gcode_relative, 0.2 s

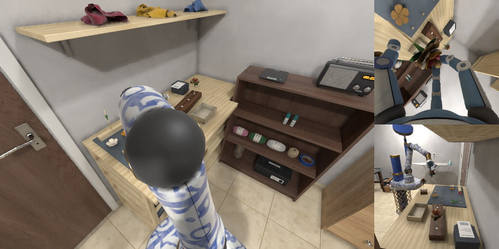R 561 -189 1129, 54 -65 -53, 34 -41 85, 61, tips 0 -83 146, 14 8 149, -14 7 148. Base. Camera 6 98 1504, 60 -48 -65, -62 -78 0

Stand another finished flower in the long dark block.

G91 G1 X0.0 Y0.0 Z0.0 A0.0 B0.0 C0.0 S46.1
M100 (base) -0.1 -7.6 0.4
